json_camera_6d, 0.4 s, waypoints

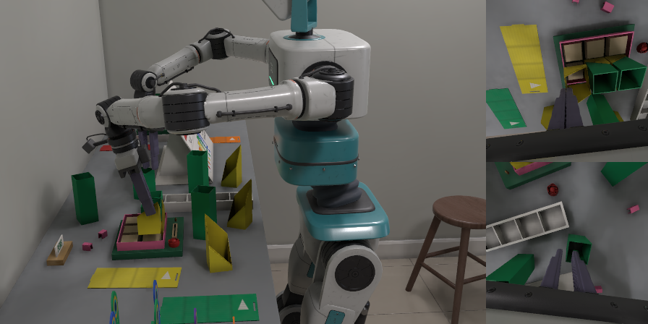R -282 8 1803, 2 94 34, -92 -11 37, 20. L -228 116 1448, 28 90 34, -8 -33 94, 0. Base. Camera 719, -2 -94 -34
{"right": {"position": [-0.282, 0.008, 1.803], "rotation": [-0.386, 0.319, -0.866, -0.922, -0.108, 0.371], "gripper": 0.020}, "left": {"position": [-0.228, 0.116, 1.448], "rotation": [-0.956, 0.292, 0.020, -0.082, -0.333, 0.940], "gripper": 0.000}, "base": [0.000, 0.000, 0.000]}

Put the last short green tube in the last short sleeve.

{"right": {"position": [-0.281, 0.030, 1.811], "rotation": [-0.379, 0.316, -0.870, -0.925, -0.111, 0.362], "gripper": 0.000}, "left": {"position": [-0.229, 0.130, 1.457], "rotation": [-0.956, 0.292, 0.018, -0.085, -0.334, 0.939], "gripper": 0.000}, "base": [0.000, 0.000, 0.000]}
